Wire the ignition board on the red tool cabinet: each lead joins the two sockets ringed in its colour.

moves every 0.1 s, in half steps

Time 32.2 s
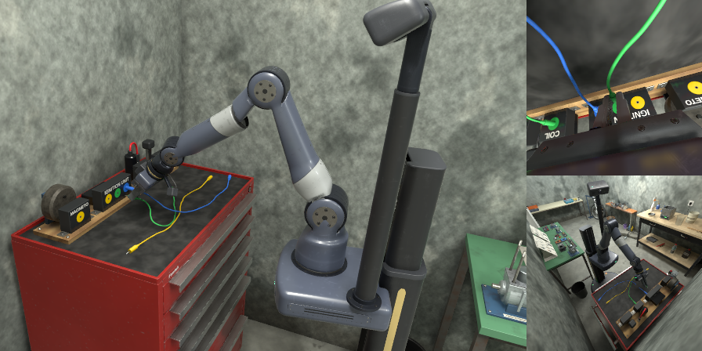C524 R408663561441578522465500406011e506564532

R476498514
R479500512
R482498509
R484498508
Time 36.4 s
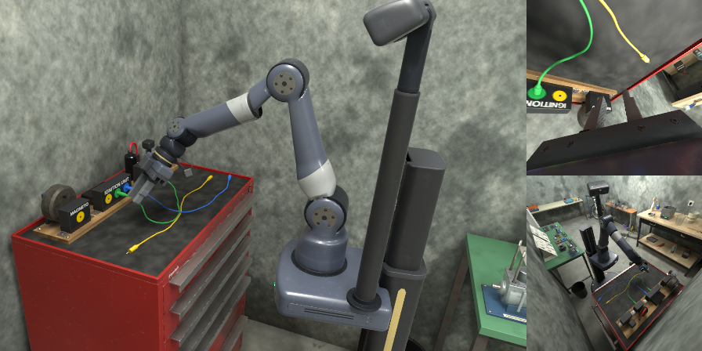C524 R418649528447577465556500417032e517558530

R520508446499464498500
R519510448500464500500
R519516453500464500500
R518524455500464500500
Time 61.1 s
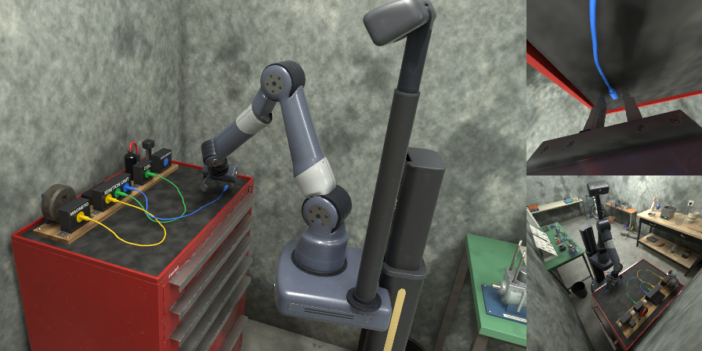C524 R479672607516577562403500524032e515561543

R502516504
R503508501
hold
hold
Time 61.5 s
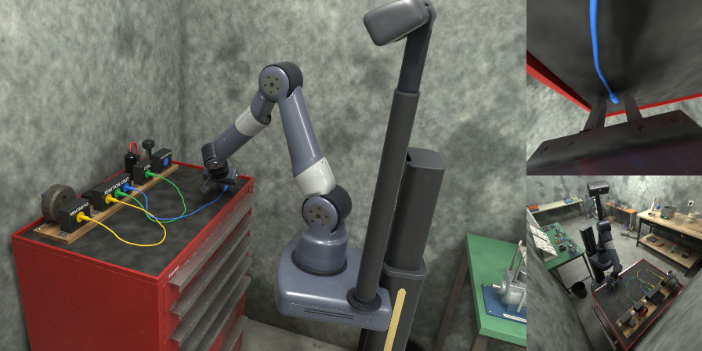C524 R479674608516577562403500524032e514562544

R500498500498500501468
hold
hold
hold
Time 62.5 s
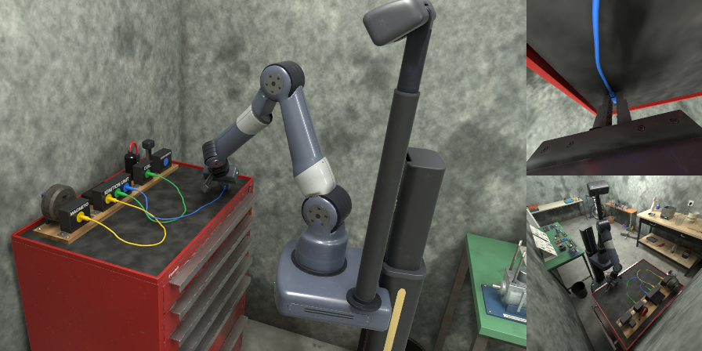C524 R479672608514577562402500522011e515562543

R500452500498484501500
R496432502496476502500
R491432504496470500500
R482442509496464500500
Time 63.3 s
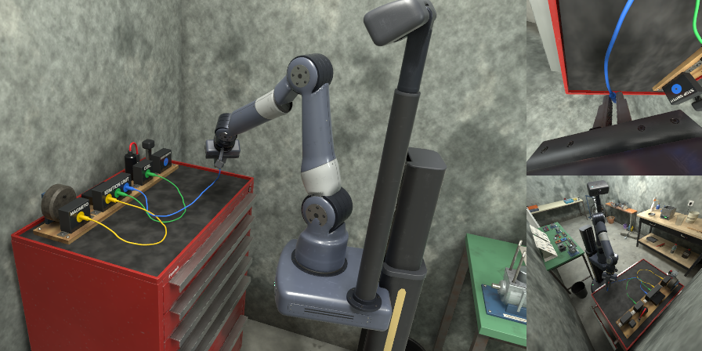C524 R470653612485580559403500475011e531554536

R464496518500462500500
R461496517500462500500
R461496517500462500500
R464496518500464500500
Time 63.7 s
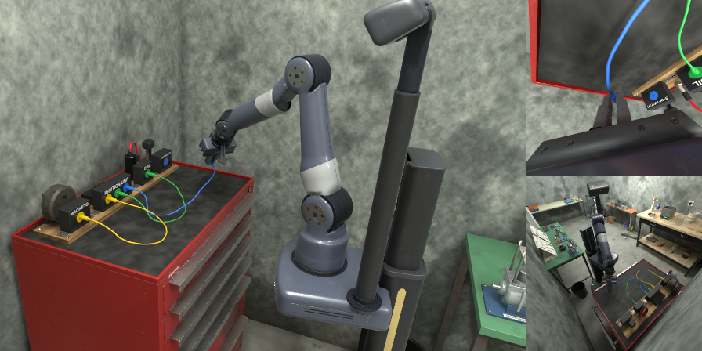C524 R462653616469580552414500449011e531555540

R464498518500462500500
R463498516502462499500
R464500518502462499500
R461500517500462500500
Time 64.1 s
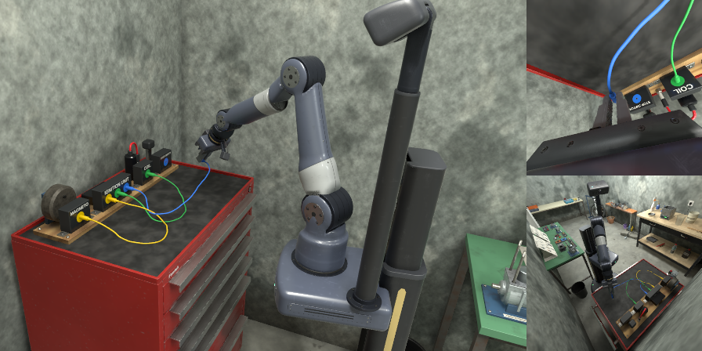C524 R454653620456580541432500427011e528557545

R461502517500462500500
R461508517501462502500
R463522516502464504500
R461534515502468504500
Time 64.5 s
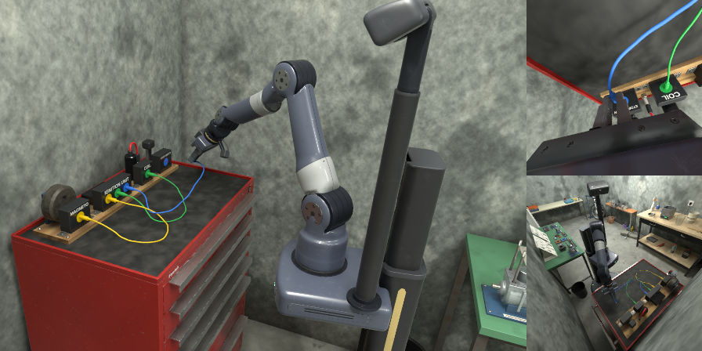C524 R445656623445579528454500411011e524561553

R461542515502474504500
R461542512503482505500
R469526509
R475508508503496501500
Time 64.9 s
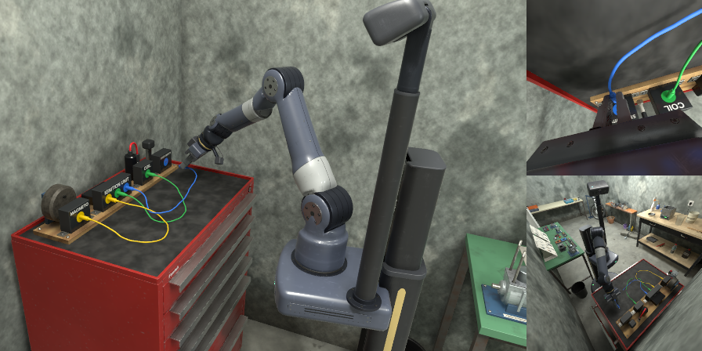C524 R437663626440577523464500407011e517568561

R487500504
R498500501500500500500
hold
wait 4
R502496499
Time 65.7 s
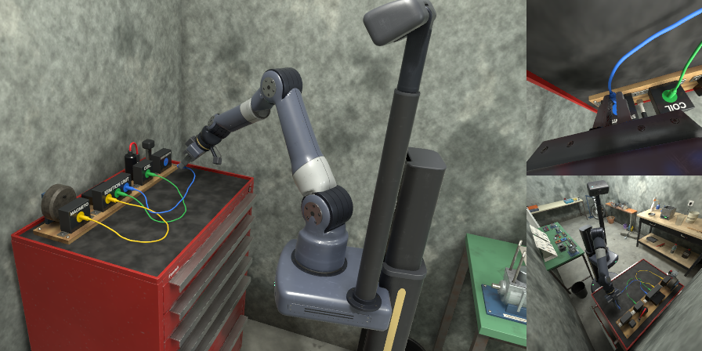C524 R436663627440577523464500407011e516569562

hold
R502498499
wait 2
R494498505
R486498512
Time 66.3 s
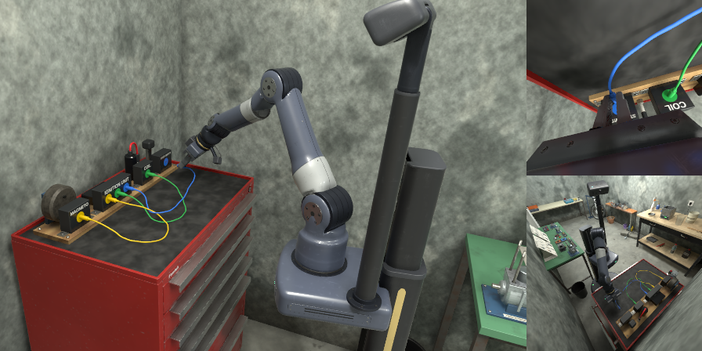C524 R435663627440577523464500407011e516569562

R478498513
R474498515
R476498514
R478498511
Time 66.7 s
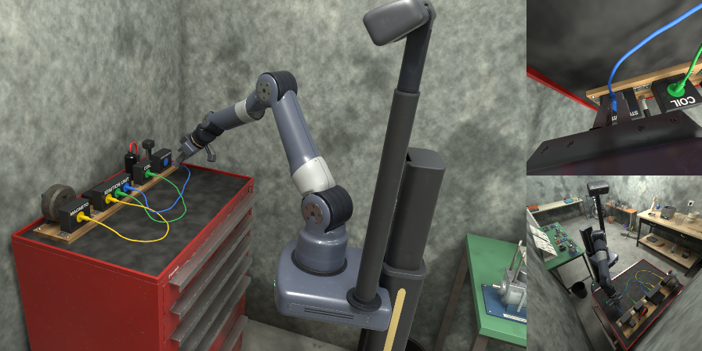C524 R430663631441577523464500407011e512572564

R481498507
R482498504
R482498504
R481498507
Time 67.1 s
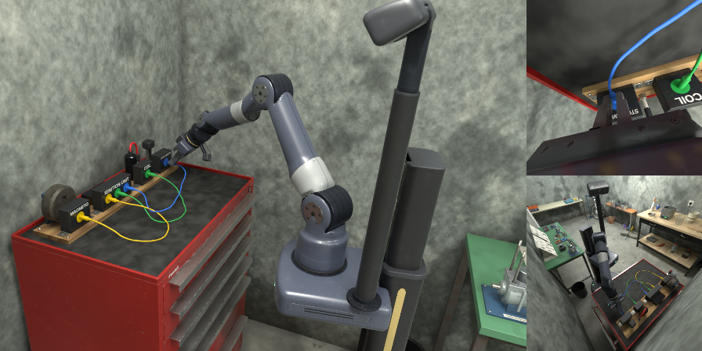C524 R426663632441577523464500407011e510574566

R479498508
R478498509
R481498507
hold
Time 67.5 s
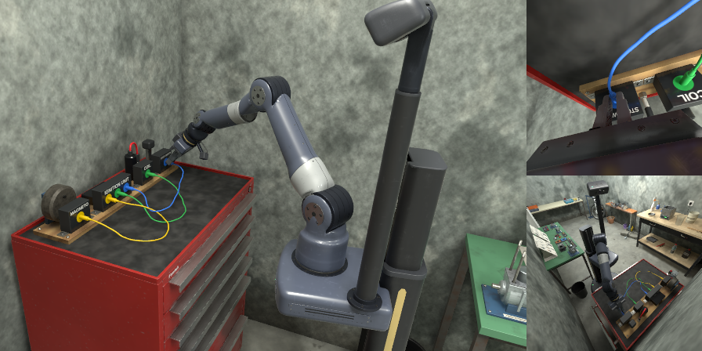C524 R424663633442578522465500406011e508576567

R494498501
R500498500
R504498498
R507498496
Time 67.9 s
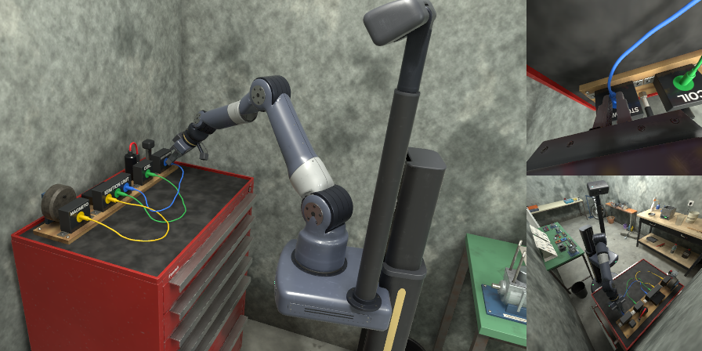C524 R424663633441577523464500407011e509576566

hold
hold
R507498496500500500521
hold
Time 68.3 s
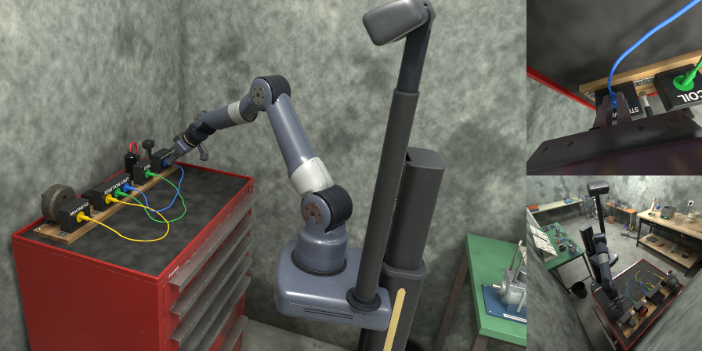C524 R424663633440577523464500407011e509575566

hold
hold
hold
hold
R502496499
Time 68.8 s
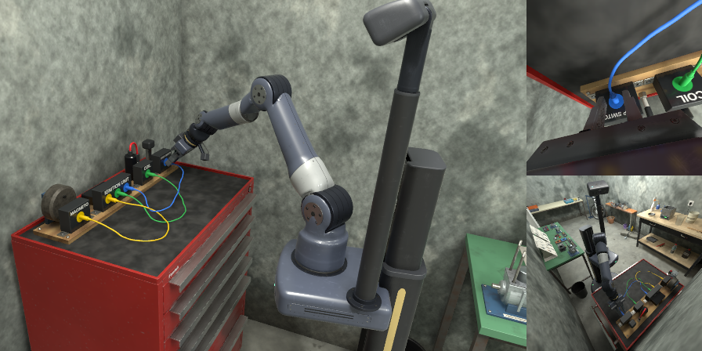C524 R425663633440577523464500407032e509575566

R505488497
R511474495
R521452492
R531434487500500500538
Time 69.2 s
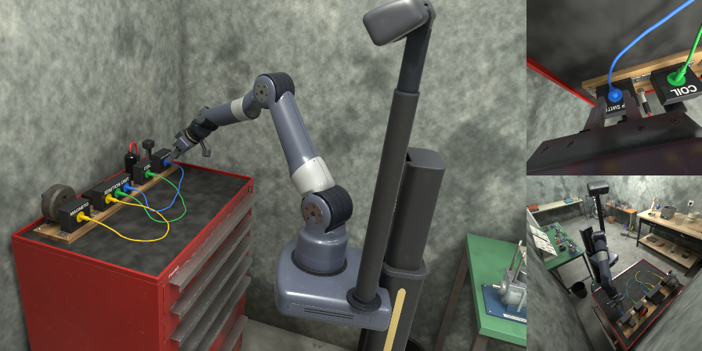C524 R427657632440577523464500407032e512572564

R547426481
R560424477
R570424474
R573426473
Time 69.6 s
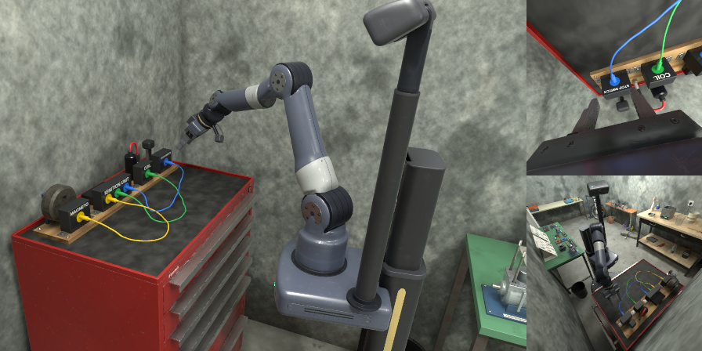C524 R439641628440577523464500407062e523562555

R567434473
R558444478
R541460484
R526476489
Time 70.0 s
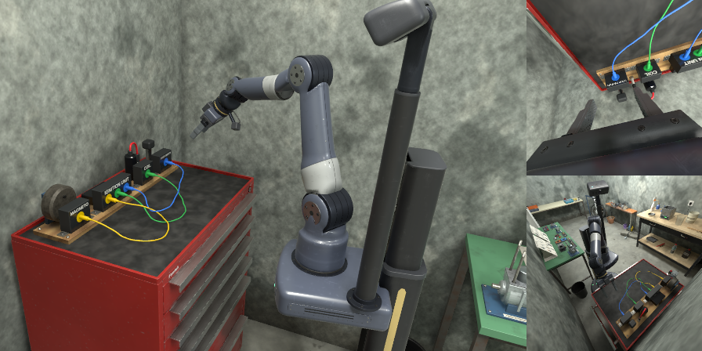C524 R450630623440577523464500407070e534556545

R511490495
hold
hold
hold
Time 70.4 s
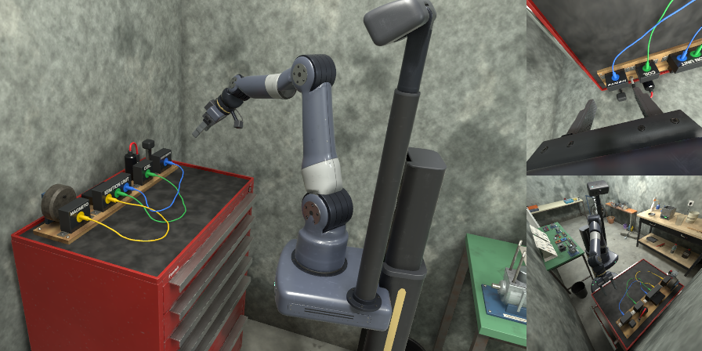C524 R452628622440577523464500407070e535555544

hold
hold
hold
hold
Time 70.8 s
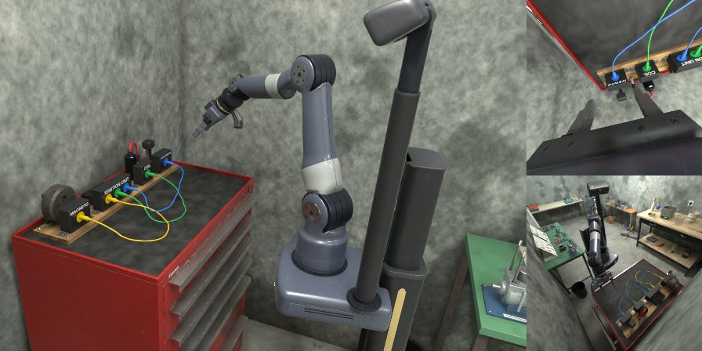C524 R452628622440577523464500407070e535555544

hold
hold
hold
hold
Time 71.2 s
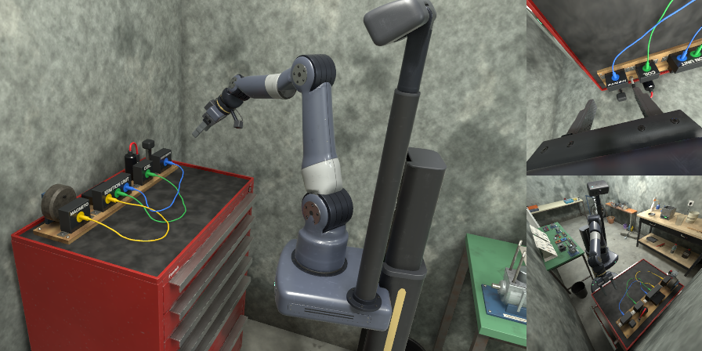C524 R452628622440577523464500407070e535555544

done
